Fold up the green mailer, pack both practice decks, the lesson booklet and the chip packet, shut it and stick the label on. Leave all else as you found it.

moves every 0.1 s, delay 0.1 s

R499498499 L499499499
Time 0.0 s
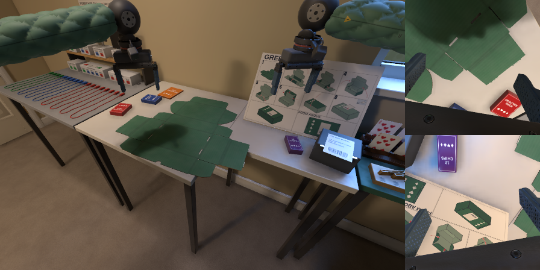C539 R572563384500600500401500485110e671527309 L442567399500600500401500485110e346528318 E492538

R499497499 L499497499
R499494499e497496505 L500494499e503499504
R499490499e497492504 L500490499e503494504
R499486498e497487504 L500486498e503490504
R499482498e497484504 L499483498e503487504
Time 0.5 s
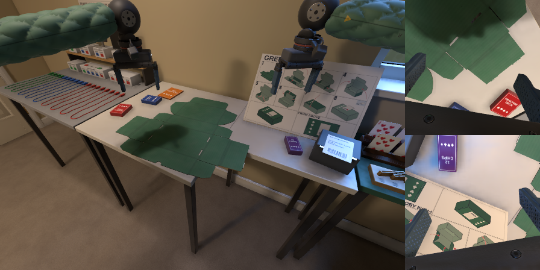C539 R571563384500600500401500485110e671527309 L443567399500600500401500485110e347528318 E492538

R499478499e497481505 L499479499e503484504
R499475499e497479505 L499476499e504482504
R499473499e497478505 L499473499e504481504
R499476498e497479505 L499476499e504482504
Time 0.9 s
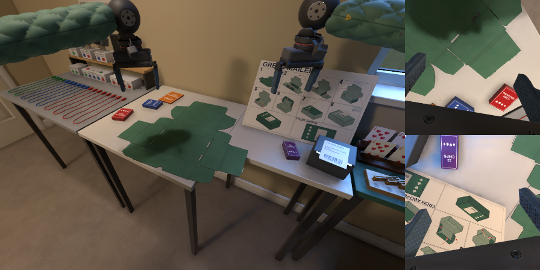C539 R571562384500600500401500485110e671527309 L442566399500600500401500485110e347528318 E492538

R499478499e497480505 L499478499e503482504
R500479499e497480505 L499480499e503483504
R500476499e497479505 L499477499e503482504
R499475498e497477505 L500476498e504481504
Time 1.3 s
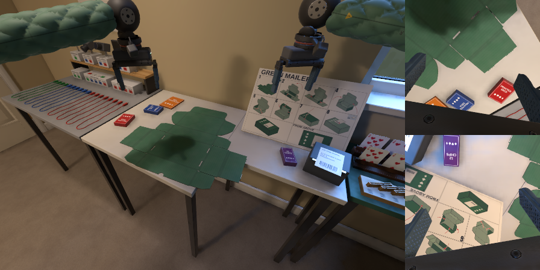C539 R571561384500600500401500485110e671527309 L442566399500600500401500485110e347528318 E492538

R499477498e497478505 L500477498e503481504
R499477499e497478505 L499478498e503481504
R499476499e497477505 L499476499e503480504
R499475499e497477505 L499475499e504480504
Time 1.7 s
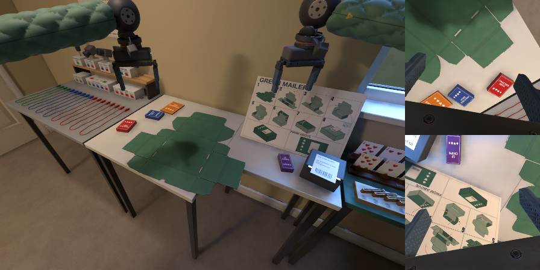C539 R572561384500600500401500485110e671527309 L443566399500600500401500485110e346528318 E492538

R499477498e497479505 L499477499e504481504
R499478498e497479505 L499478499e504482504
R499478499e497479505 L499479499e504483504
R499479499e497480505 L499480498e503484504
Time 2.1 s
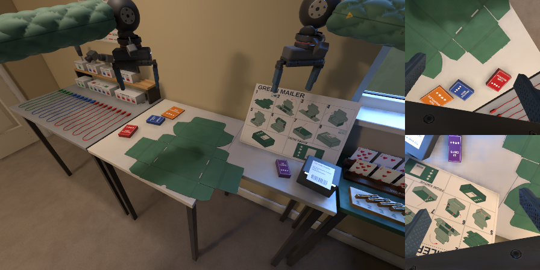C539 R571561384500600500401500485110e671527309 L442565399500600500401500485110e346527318 E492538

R499480498e497481506 L499481498e503485505
R499477498e497478505 L499477499e504482505
R499475499e496477505 L500475499e504480505
R499476499e496478506 L499476498e504481504
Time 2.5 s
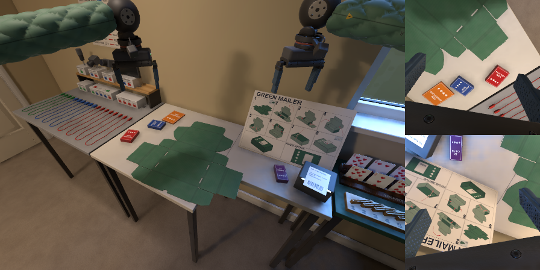C539 R572561384500600500401500485110e671525308 L442566399500600500401500485110e346527318 E492538

R499479498e497480506 L499479498e504483504
R499478498e497479506 L499478499e504482504
R499476499e497478506 L499477499e504481505
R499474499e496476506 L499475498e504480504
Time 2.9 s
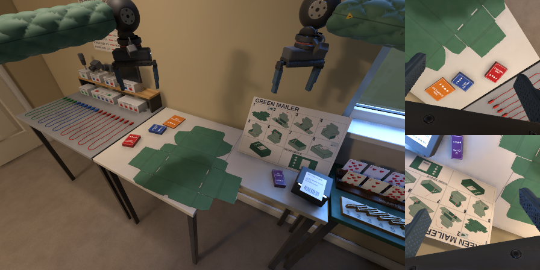C539 R572561384500600500401500485110e671526308 L442566399500600500401500485110e346527318 E492538

R499477498e496478505 L499477498e504481504
R499479498e496480506 L499479499e504483505
R499478499e497479506 L499478499e504483505
R499476499e496477506 L499477499e504481505
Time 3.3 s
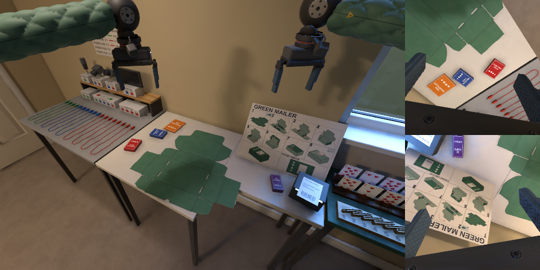C539 R572561384500600500401500485110e671527308 L442565398500600500401500485110e346527317 E492538

R499476499e496477506 L499476498e504480504
R499477498e496479506 L499478498e504482505
R499479498e497479506 L499479498e504483505
R499480498e497478505 L499481499e504482505
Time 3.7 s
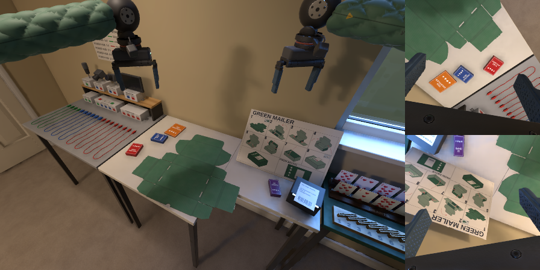C539 R572561384500600500401500485110e671527308 L442566398500600500401500485110e346528317 E492538

R499485498e497481505 L499485498e504485505
R499488499e496488506 L499489498e504491505
R499493499e496493506 L499493499
Re496498506
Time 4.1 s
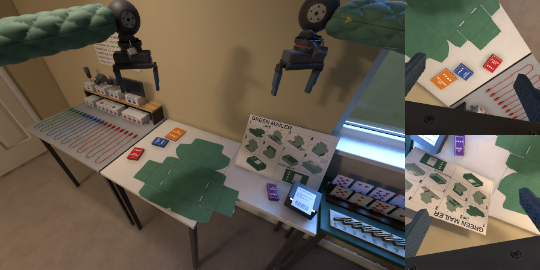C539 R572563384500600500401500485110e671527308 L442568398500600500401500485110e346528317 E492538

hold
hold
hold
hold
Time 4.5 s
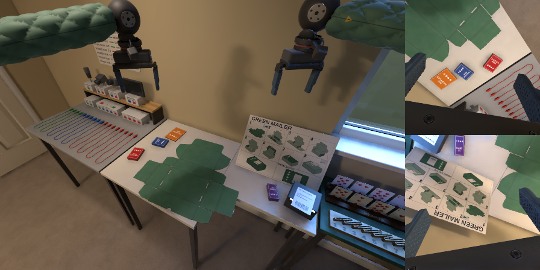C539 R572563384500600500401500485110e671527308 L442567398500600500401500485110e346528317 E492538

B500502499
B501508494
B501516486
B502526477
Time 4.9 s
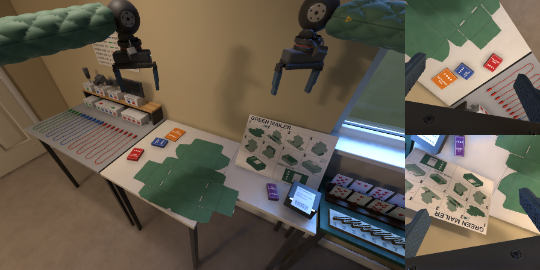C539 R571563384500600500401500485110e670527309 L442567398500600500401500485110e345528316 E492538

B504535470
B505544463
B505551458
R499498499 B506557452
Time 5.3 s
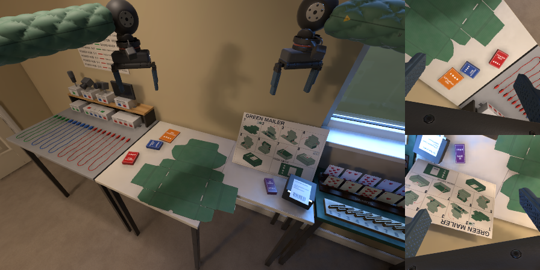C539 R570563384500600500401500484110e671527311 L441567398500600500401500485110e346528314 E491538

B507562448
B508565445
B509567443
B508566444
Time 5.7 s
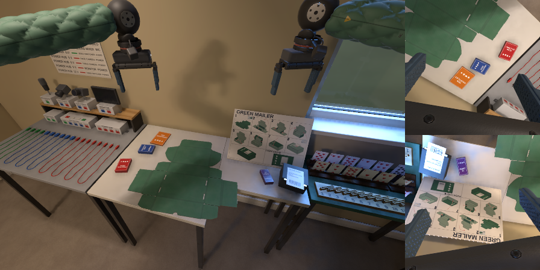C539 R571563384500600500401500485110e672527312 L442567399500600500401500485110e347528315 E492538

L500499499 B508565445
B508564446
B506558452
B505553455
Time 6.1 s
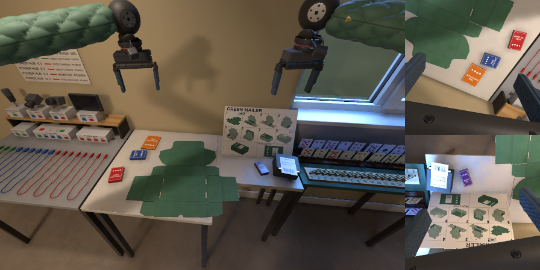C539 R572563384500600500401500485110e673527312 L443567399500600500401500485110e348528315 E492538

B505545461
B505539467
B503529476
B502520483
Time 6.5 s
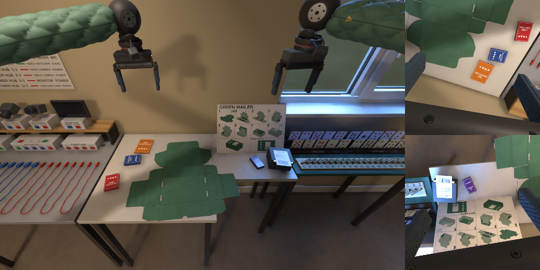C539 R572563384500600500401500485110e673527310 L443567399500600500401500485110e348528317 E492538

B501511491
hold
hold
hold
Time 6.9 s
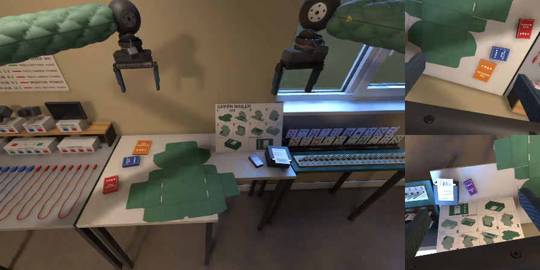C539 R572563384500600500401500485110e672527308 L443567398500600500401500485110e347528317 E492538

hold
hold
hold
hold
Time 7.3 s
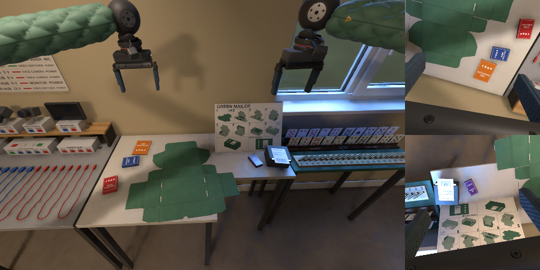C539 R571563384500600500401500485110e671527308 L442567398500600500401500485110e346528317 E492538

hold
hold
hold
E507510
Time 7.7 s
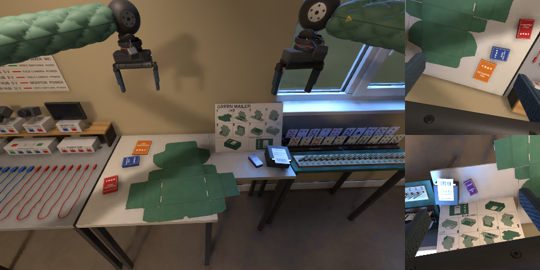C539 R572563384500600500401500485110e671527308 L443567398500600500401500485110e346528317 E492538

E521529
E534547
E535549
hold
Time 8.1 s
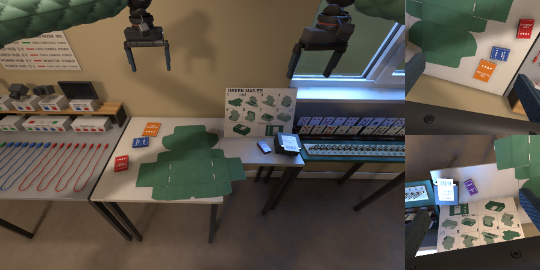C547 R587560377500600500400500495110e678524291 L460564405500600500400500495110e356525334 E497546

hold
hold
hold
hold
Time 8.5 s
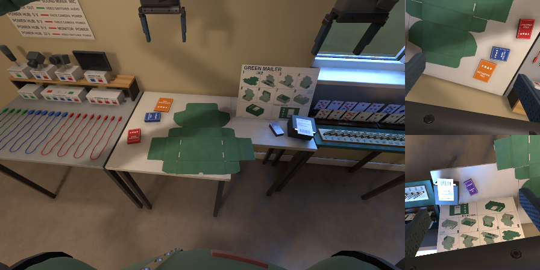C550 R593559374500600500400500499110e681523284 L468563407500600500400500499110e360524341 E500550

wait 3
R497499499
R494502499500500502500
R489505499499500503500
R485507498499501505500
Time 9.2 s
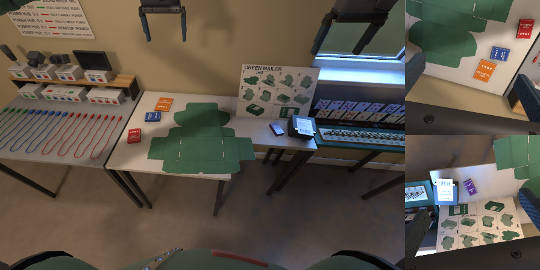C551 R592560374498600500400498499110e681523285 L468563407500600500400500499110e361524341 E500550

R480509498498501506500
R476512498498501508500
R472514498497502509500
R468517497496503510500e494505516
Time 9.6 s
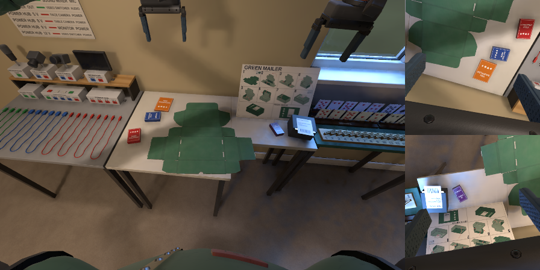C551 R585564374491600497400491500110e680525287 L468563407500600500400500499110e361524341 E500550

R465517496496503512500e493504516
R460519494495504513500e492505518
R457519493494505514500e492508519
R453519492492506516500e491510521
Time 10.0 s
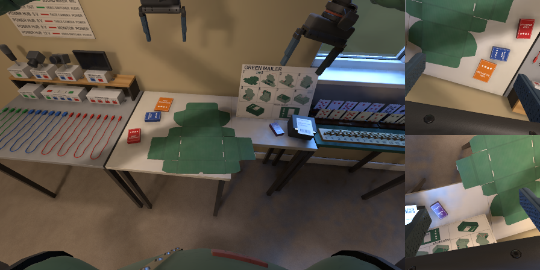C551 R569573372472596491404473507110e678527293 L468563407500600500400500499110e361524340 E500550

R451518492491507517500
R450518491490509517500
R449517490488510518500
R448516489487512518500e490519522
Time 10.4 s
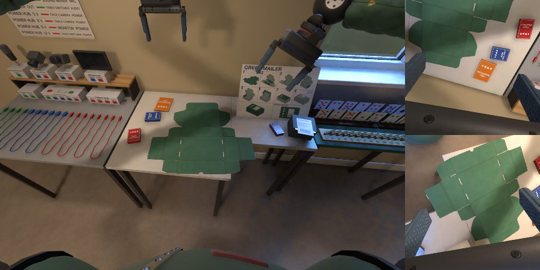C551 R551580370452586484413456520110e676531298 L468563407500600500400500499110e361524340 E500550

R446515489485513519500e488517523
R446513489483515519500
R449513492481516518500
R449512493479518517500e487528523
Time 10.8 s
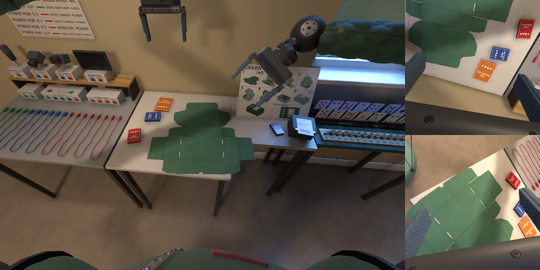C551 R530587366429567478432443546110e672538305 L468563407500600500400500499110e361524340 E500550

R452512495477519516500e488527521
R454512498475521516500e486530521
R456514501472524515500e487534519
R460514506469526514500e486535518
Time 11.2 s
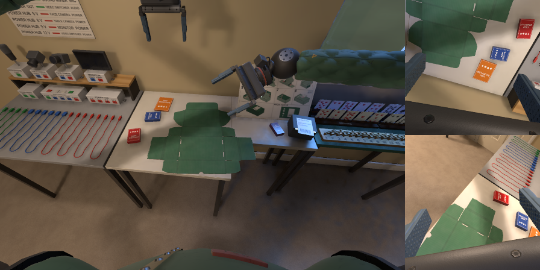C551 R508593364409538484466454582110e667551314 L468563407500600500400500499110e361524340 E500550

R465515510466527513500e485535517
R471514515464528511500e487534514
R477516520461530509500e486532513
R485517525459531509500e488527511
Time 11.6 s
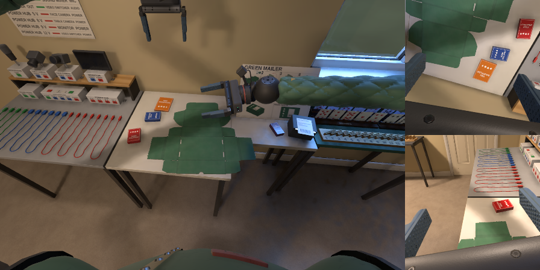C551 R496599368402521503501492600110e663560319 L468563407500600500400500499110e361524340 E500550

R491520527458531508500e487524511
R497526530455533507500e488524510
R503528529456533507500e488518510
R508530525459532505500e489515509
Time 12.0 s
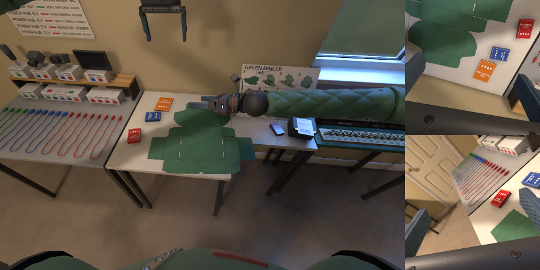C551 R492608380408522533540550577110e659569322 L468563407500600500400500499110e361524340 E500550

R512534520461532504500e489514509
R515537513462531503500e489512509 L499499498
R517539507463531502500
R519540501464530500500
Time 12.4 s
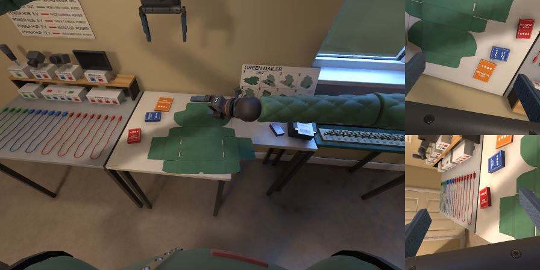C551 R496622389426542553557581515110e656575325 L468563407500600500400500499110e361524340 E500550

R520539493467528498500
R520537487469527497500
R519534482471526496500
R519531478473525495500
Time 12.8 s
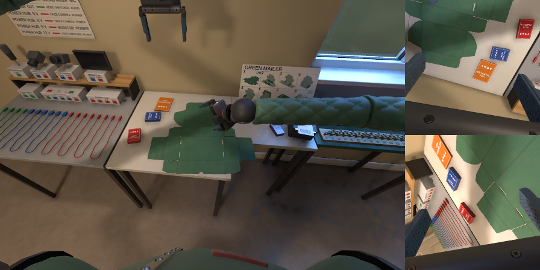C551 R505639387449569551550572453110e653579327 L468563406500600500400500499110e361524340 E500550

R519527476475523494500
R518523473477521493500e490510506
R517520472478519492500
R515516472480517492500
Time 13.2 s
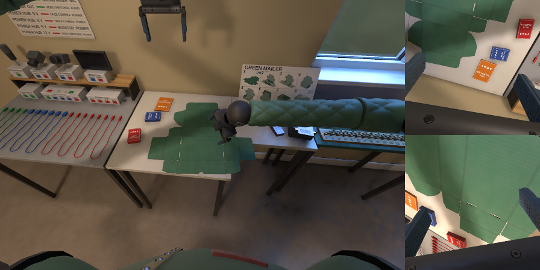C551 R514652376473590533530541414110e649583329 L468563406500600500400500499110e361524340 E500550

R514512473483516492500
R513509474485514492500e491508505
R511507477487511492500e492507505
R509505480489509493500e493507504
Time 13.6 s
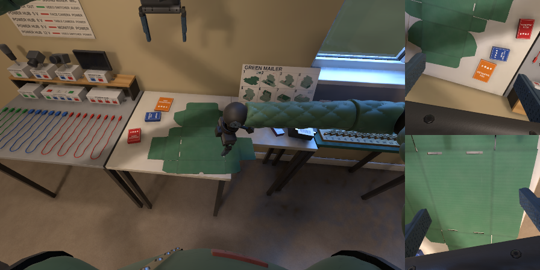C551 R519657366487598517514519403110e648584330 L468563406500600500400500499110e361524340 E500550

R508502482491508494500e493505504
R507501485492507495500e495505503
R506500488494505496500
R504500491496503497500
